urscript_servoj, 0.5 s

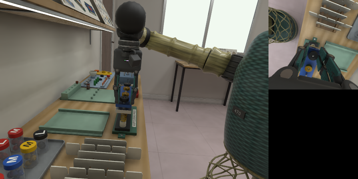R joints 104 32 92 116 -75 -94 -2, 602 3 137, 1 0 -100, 100 -7 1, 34. Torso joints 445. Base. Camera 616 493 315, -8 -95 -30, -100 6 7
servoj([1.8204, 0.5648, 1.6143, 2.0198, -1.3156, -1.6394, -0.0344])
rq_move(177)
set_torso([0.445])
set_base([0.000, 0.000, 0.0000])

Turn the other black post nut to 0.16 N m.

servoj([1.8135, 0.6068, 1.6234, 2.0477, -1.3117, -1.6489, -0.0435])
rq_move(182)
set_torso([0.446])
set_base([0.000, 0.000, -0.0001])
